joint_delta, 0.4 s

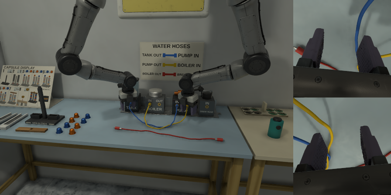R joints 15 30 -78 97 12 -75 112, 264 -132 91, 14 -11 -98, -61 -79 0, 54. L joints -1 34 -51 98 9 -69 83, 285 216 91, 17 9 -98, 50 -87 0, 54. Torso joints 661. Base. Camera -822 -46 549, 93 13 -34, 13 -99 -1

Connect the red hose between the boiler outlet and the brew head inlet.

R416527557527463481651500 L435474542514449470637500 B500500500
